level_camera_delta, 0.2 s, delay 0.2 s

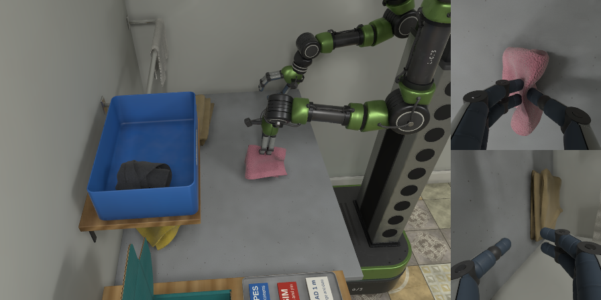R 133 858 1243, -82 58 -4, -58 -82 -2, 40, tips 0 -29 146, 12 28 146, -12 28 147. L 105 894 957, -13 99 0, -1 0 100, 3, tips 0 9 143, 12 -11 145, -12 -11 145. Base. Camera 1001, -2 68 73, 100 3 0

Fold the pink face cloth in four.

R500500500500500500501t500500500i500500500m500500500 L498536542500500500497t500482491i500515494m500514494 B500500500
